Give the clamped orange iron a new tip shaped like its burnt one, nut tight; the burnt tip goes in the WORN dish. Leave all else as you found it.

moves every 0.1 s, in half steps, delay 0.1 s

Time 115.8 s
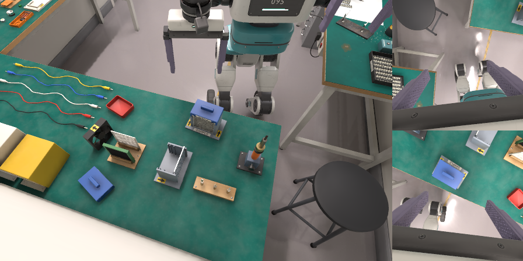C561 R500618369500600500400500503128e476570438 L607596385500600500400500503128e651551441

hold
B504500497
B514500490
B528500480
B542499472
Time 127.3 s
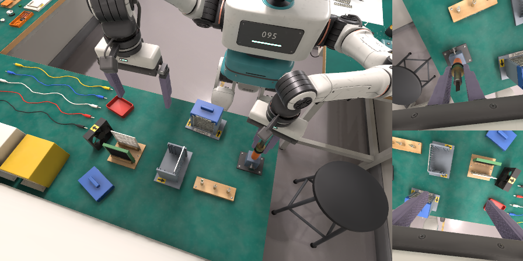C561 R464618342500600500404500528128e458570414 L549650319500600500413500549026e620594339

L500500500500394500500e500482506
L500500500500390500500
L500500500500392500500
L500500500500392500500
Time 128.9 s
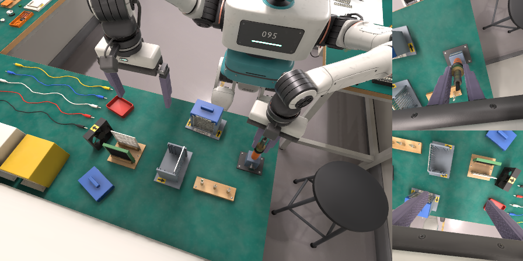C561 R464618342500600500404500528128e458570414 L549650319500600500593500463026e619579346

L499500496500392500500
L499500496500392500500e491476518
L501500496498392499500
L501500496498392499500
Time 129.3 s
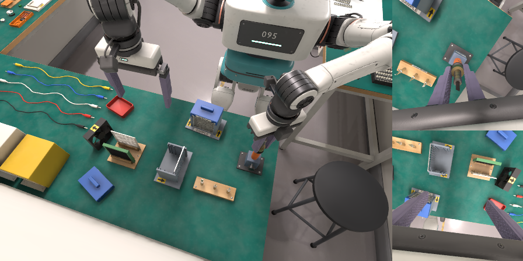C561 R464618342500600500404500528128e458570414 L549650319500600501590500543026e617574349

L501500496498392499500
L501500496498396499510
L501500498500422500507
L501500498500454500500
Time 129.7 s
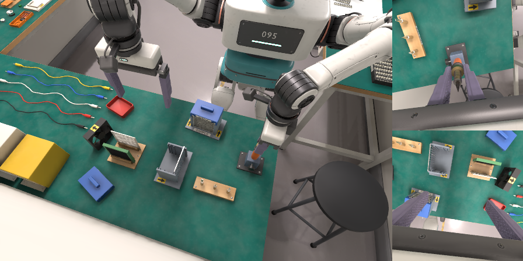C561 R464618342500600500404500528128e458570414 L549650319500600500530500595026e615569353

L501500498498478499500
hold
hold
hold
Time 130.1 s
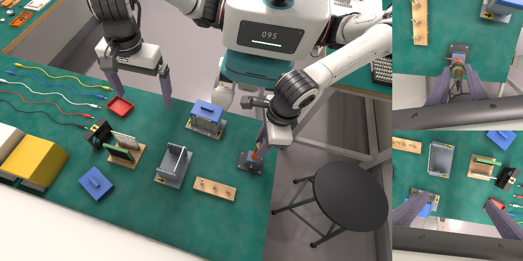C561 R464618342500600500404500528128e458570414 L549650319500600500508500600033e614568355

hold
L500500500500518500500
L500500500500538500500
L500500500500568500500
L500500500500594500500e509516486
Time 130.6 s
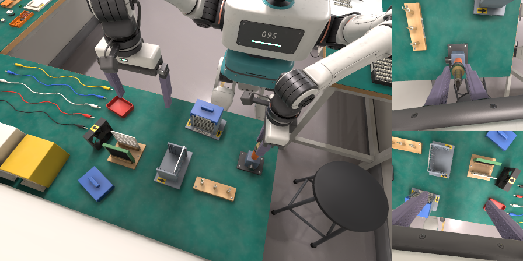C561 R464618342500600500404500528128e458570414 L549649319500600500529501596033e614569354

L502500501501606498500
L500500500500608500500
L500500500500608500500
L500500500500608500500
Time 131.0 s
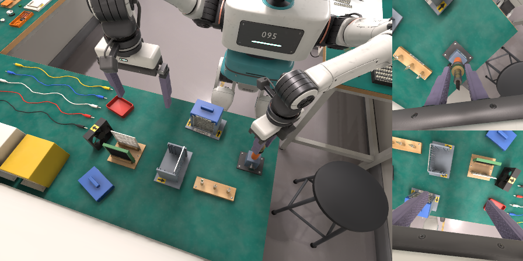C561 R464618342500600500404500528128e458570414 L549649319500600500589500545033e617573350

L500500500500608500500
L500502500500608500500
L500502500500608500500e506516489
L501500498500608500500
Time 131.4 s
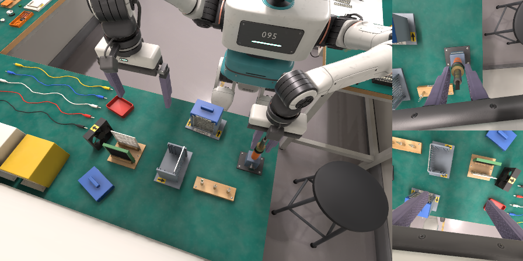C561 R464618342500600500404500528128e458570414 L549650319500600500593500464033e619579346

L500500500500608500500
L500500500500608500500
L500500500500608500500
L500500500500608500500
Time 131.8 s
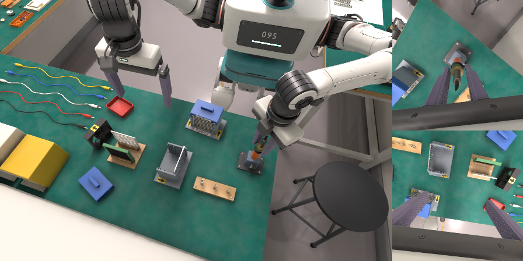C561 R464618342500600500404500528128e458570414 L549650319500600500536500407033e620583344

L500500500500608500500e502512494
L500500500500608500500
L500500500500608500500
L500500500500608500500
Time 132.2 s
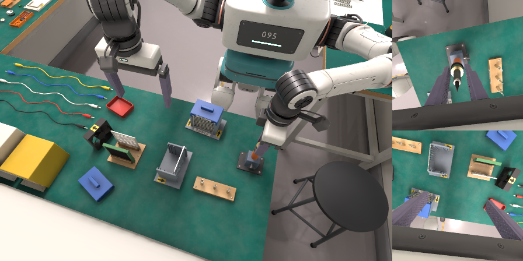C561 R464618342500600500404500528128e458570414 L549649319500600500455500411033e620586342

L500500500500608500500
L500500500500608500500
L500500500500608500500e499510496
L500502500500608500500
